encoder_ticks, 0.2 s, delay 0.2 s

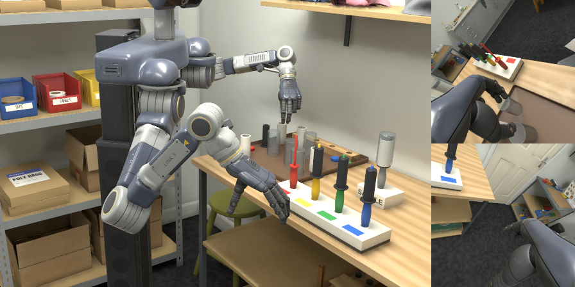R joints 92 53 -46 113 65 -102 -6, 363 -435 217, 0 0 -100, 100 0 0, 96, tips 15 -12 123, 21 106 124, 4 106 125, -13 107 122, -28 104 102. L joints 87 82 -77 93 118 -91 -69, 377 352 202, 0 -1 -100, -21 98 -1, 46, tips 15 -16 124, 24 -77 126, 7 -77 125, -10 -40 66, -21 -39 59. Torso joints 585. Base. Camera 454 -1413 731, -18 92 -34, 98 19 1
3097,2648,1528,3339,2785,888,1985,96,15,-12,123,21,106,124,4,106,125,-13,107,122,-28,104,102,3039,2983,1167,3102,3394,1016,1258,46,15,-16,124,24,-77,126,7,-77,125,-10,-40,66,-21,-39,59,585,0,0,2048

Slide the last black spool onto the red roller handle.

3098,2645,1525,3339,2782,890,1983,96,15,-12,123,21,106,124,4,106,125,-13,107,122,-28,104,102,3145,2958,1154,3002,3361,965,1136,46,15,-16,124,24,-77,126,7,-77,125,-10,-41,65,-21,-39,59,586,0,0,2048
